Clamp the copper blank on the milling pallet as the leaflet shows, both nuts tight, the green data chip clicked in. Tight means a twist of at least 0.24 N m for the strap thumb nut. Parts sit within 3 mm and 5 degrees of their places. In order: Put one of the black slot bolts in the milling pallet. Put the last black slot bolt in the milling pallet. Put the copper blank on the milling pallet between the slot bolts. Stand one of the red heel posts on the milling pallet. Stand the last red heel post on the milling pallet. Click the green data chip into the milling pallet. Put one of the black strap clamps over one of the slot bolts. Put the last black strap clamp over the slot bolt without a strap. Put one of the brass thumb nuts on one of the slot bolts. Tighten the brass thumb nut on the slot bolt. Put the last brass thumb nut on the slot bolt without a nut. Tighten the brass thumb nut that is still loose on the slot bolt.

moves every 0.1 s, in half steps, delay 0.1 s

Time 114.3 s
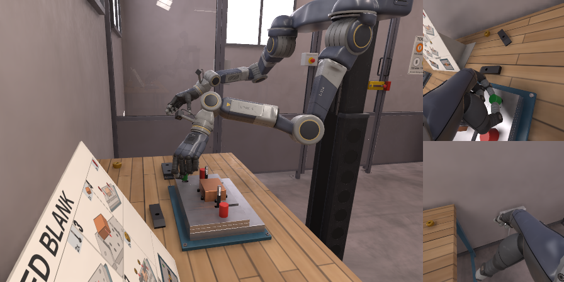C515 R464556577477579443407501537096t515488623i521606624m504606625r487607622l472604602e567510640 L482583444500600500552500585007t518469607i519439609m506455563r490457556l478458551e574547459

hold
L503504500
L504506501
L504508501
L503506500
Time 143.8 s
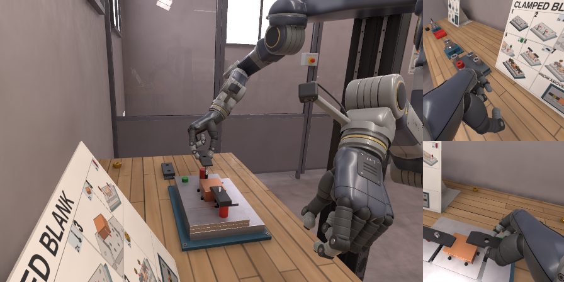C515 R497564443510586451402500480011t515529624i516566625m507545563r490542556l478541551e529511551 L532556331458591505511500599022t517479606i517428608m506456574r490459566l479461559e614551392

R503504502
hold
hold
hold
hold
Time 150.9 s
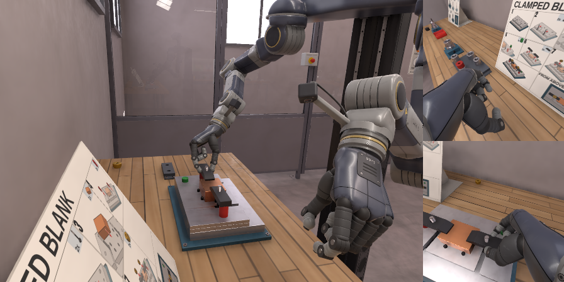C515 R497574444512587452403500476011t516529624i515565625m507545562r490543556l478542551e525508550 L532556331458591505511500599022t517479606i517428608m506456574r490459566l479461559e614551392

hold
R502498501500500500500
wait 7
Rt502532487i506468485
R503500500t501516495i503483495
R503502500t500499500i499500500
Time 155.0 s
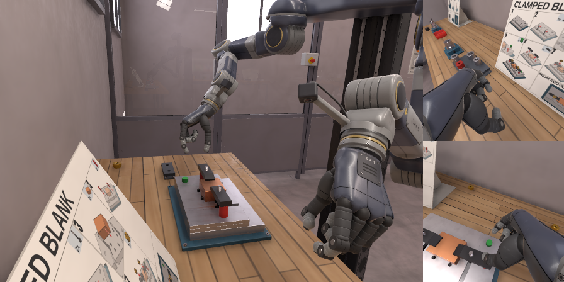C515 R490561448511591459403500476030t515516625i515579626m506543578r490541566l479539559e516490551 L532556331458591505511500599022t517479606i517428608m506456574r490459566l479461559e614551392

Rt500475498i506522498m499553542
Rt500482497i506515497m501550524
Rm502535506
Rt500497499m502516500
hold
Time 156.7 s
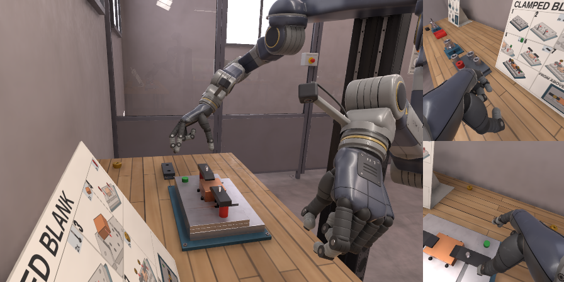C515 R487560450510591460403500476084t515499624i523598627m507598625r490541566l479539559e529505553 L532556331458591505511500599022t517479606i517428608m506456574r490459566l479461559e614551392

R429484550510502503500t500514500i500492499m500488500
R420486555512500504500t500512500i500489500m500488500e474422505
R416488560512500504500t500505500i500489500m500489500e469418495
R415492559512500504500t500502500i500494500m500495500
R415500559514502505500t500502500i500495500m500496500
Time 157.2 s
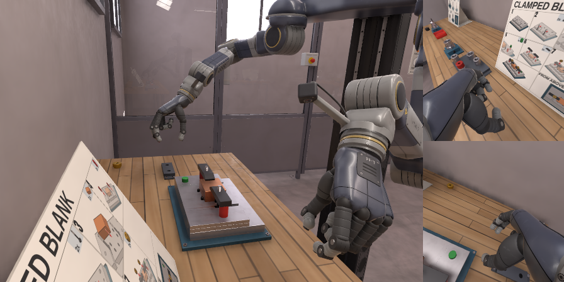C515 R467556464508595470403500476050t515516624i523582626m507580625r490541566l479539559e521485555 L532556331458591505511500599022t517479606i517428608m506456574r490459566l479461559e614551392

R416506557514502505500t500501500i500499500m500499500
R417514558515500503500t501512498i500493499m500493498r500500498l500500499e466466475
R417520558515500503500t500504500i500497500m500498500r500499500l501500500e465476474 Le498500499
R420528555514502505500t500498500i500499500m500501500
R423538555514502505500m500503501r500500501l500500501
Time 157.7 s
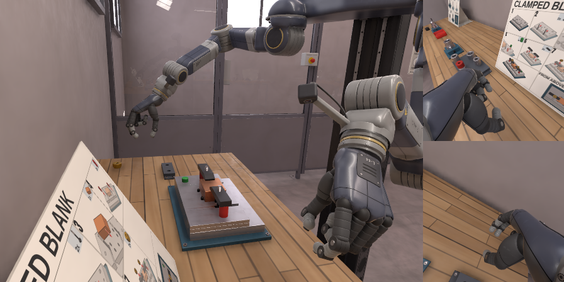C515 R441560482504599484403500477036t515523624i523575625m507574624r490540565l479539559e511475548 L532556331458591505511500599022t517479606i517428608m506456574r490459566l479461559e614551392

R427548553514500505500
R428550551514500505500
R433552547512500504500
R438548541512500504500
R454544533510500503500
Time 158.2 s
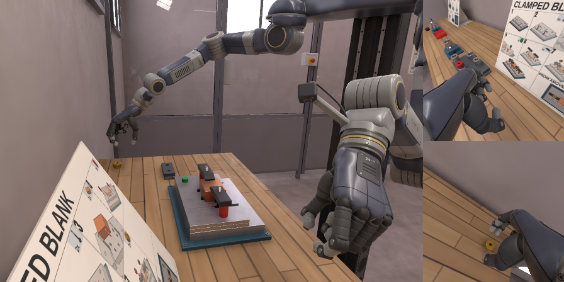C515 R422572496501600495403500477044t515517624i523576625m507576625r490540566l479539560e505484542 L532556331458591505511500599022t517479606i517428608m506456574r490459566l479461559e614551392

R473540520506502502500
R490528510503502502500
R499512504
hold
R504498498
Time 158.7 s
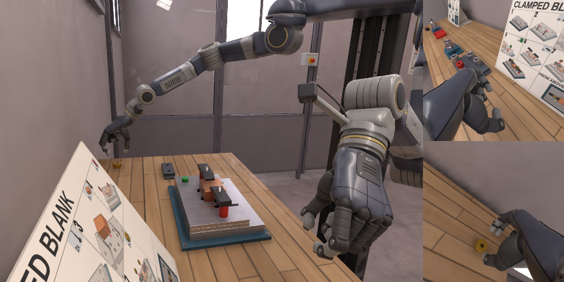C515 R414581501500600500403500478044t515517624i523576625m507576625r490540566l479539560e502493537 L532556331458591505511500599022t517479606i517428608m506456574r490459566l479461559e614551392

hold
hold
Re510528503
Re521550505
R503498500e523556502
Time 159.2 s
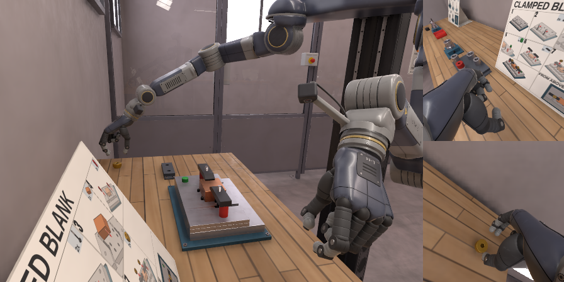C515 R414581501500600500403500478044t515517624i523576625m507576625r490540566l479539560e505499538 L532556331458591505511500599022t517479606i517428608m506456574r490459566l479461559e614551392

Re521554495
R503498500e523554492
Re519552487
Re517550483
Re515550479
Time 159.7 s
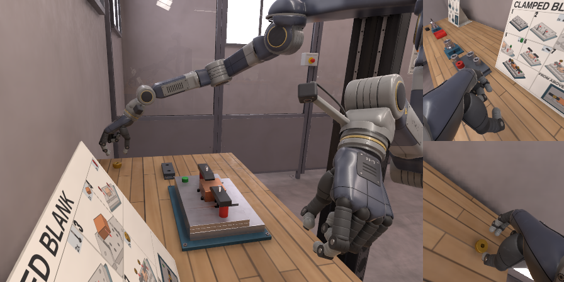C515 R414581501500600500403500478044t515517624i523576625m507576625r490540566l479539560e510510537 L532556331458591505511500599022t517479606i517428608m506456574r490459566l479461559e614551392

Re515548476
Re513546472
Re512542467
Re509540464
Re507536463
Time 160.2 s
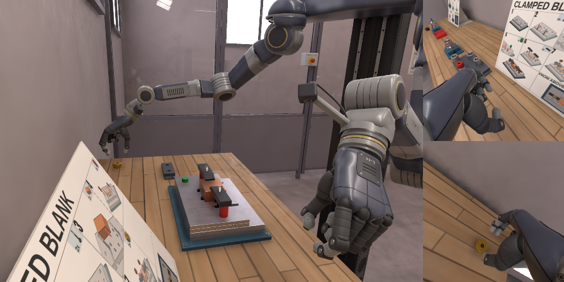C515 R414581501500600500403500478044t515517624i523576625m507576625r490540566l479539560e514523530 L532556331458591505511500599022t517479606i517428608m506456574r490459566l479461559e614551392

Re507534460
Re505530459
R503498500e502526460
Re501522461
hold
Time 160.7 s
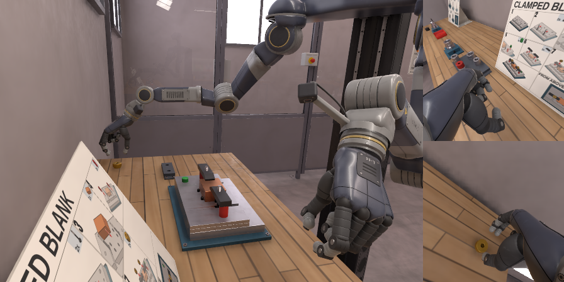C515 R414581501500600500403500478044t515517624i523576625m507576625r490540566l479539560e516533517 L532556331458591505511500599022t517479606i517428608m506456574r490459566l479461559e614551392

hold
hold
R502514501
R502530501
R502540501
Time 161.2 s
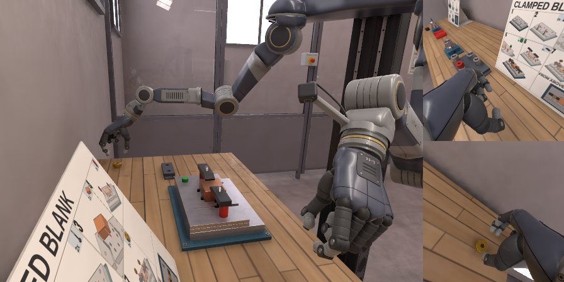C515 R414583501500600500403500478044t515517624i523576625m507576625r490540566l479539560e516534517 L532556331458591505511500599022t517479606i517428608m506456574r490459566l479461559e614551392

R502542501
R503534500
R503522500
R503510500
hold
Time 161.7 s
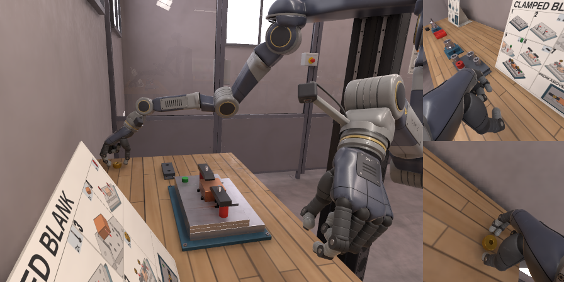C515 R414593501500600500403500477044t515517624i523576625m507576625r490540566l479539560e516535515 L532556331458591505511500599022t517479606i517428608m506456574r490459566l479461559e614551392

hold
R502496501
Rt500505500i500496500m500496500
Ri500495500m500495500
Rt500505500i500495500
Rt500504500i500495500m500495500
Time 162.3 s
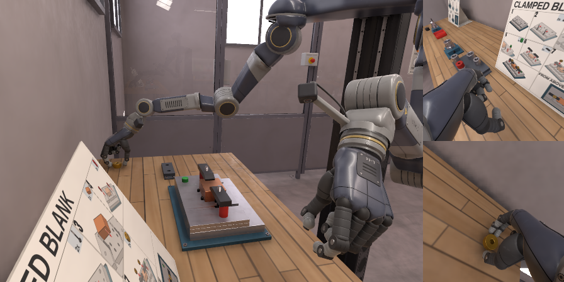C515 R414593501500600500403500478036t515521624i523572625m507572625r490540566l479539560e516535515 L532556331458591505511500599022t517479606i517428608m506456574r490459566l479461559e614551392

Rt500504500i500495500m500495500
Ri500495500m500495500
Rt500504500i500495500m500495500
Rt500499500i500497500m500501500
Rt500505499i500498499m500498499r500500499l500500499
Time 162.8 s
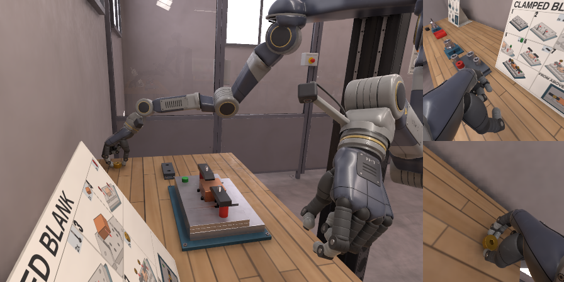C515 R414593501500600500403500478027t515524625i524566626m507567626r490540566l479539560e516535515 L532556331458591505511500599022t517479606i517428608m506456574r490459566l479461559e614551392

Rt501511497i500496498m500496498r500500497l500500497
Rt501513497i499495498m499494498l501500497
Rt501509498i499496499m500496499r500500497
Rt500509498i499495499m500495498r500500497l501501498
Rm500495499l501500498
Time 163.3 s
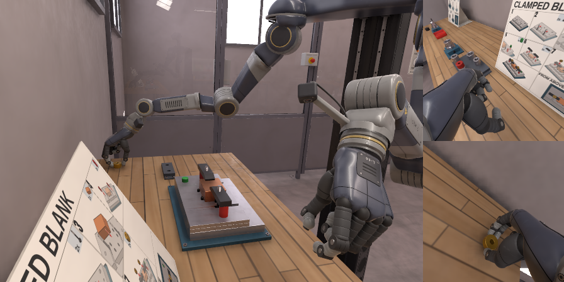C515 R414593501500600500403500478025t515526624i524566625m506566625r490540563l479539557e516535515 L532556331458591505511500599022t517479606i517428608m506456574r490459566l479461559e614551392

Rt500510498r500500497l500500498
Rt501510498r500500497l500500498
Rm500495498l500500498
Rt501511498r500501497l500501498
R503496500i499494499l500501498
hold
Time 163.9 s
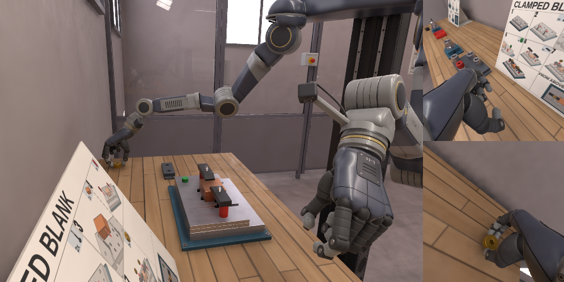C515 R414593501500600500403500478025t515526624i524566625m506566625r491541558l479540553e516535515 L532556331458591505511500599022t517479606i517428608m506456574r490459566l479461559e614551392

Rt501512497r499501499l500501499
Rm500494498
Rr499501499
R507488498500498500500t501513497r500502499
R511474495500494500500
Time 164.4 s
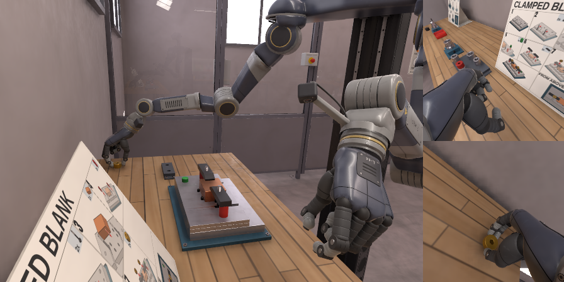C515 R414593501500600500403500478025t515526624i524566625m507566625r490542556l478541551e516535515 L532556331458591505511500599022t517479606i517428608m506456574r490459566l479461559e614551392

R517466490500486500500i499493498
R527462480499476502500
R536462474500470500500
R542462474500466500500
R542460474500464500500
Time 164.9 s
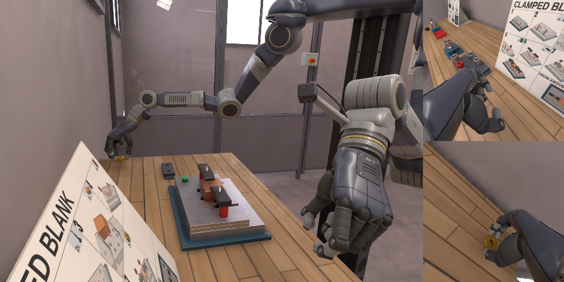C515 R420584497500600500409500459025t515526624i524566625m507566625r490543556l478542551e521537517 L532556331458591505511500599022t517479606i517428608m506456574r490459566l479461559e614551392

R541460471500464500500
R541460471500464500500
R541460471498464499500
R543460472500462497500
R544460470501462498500
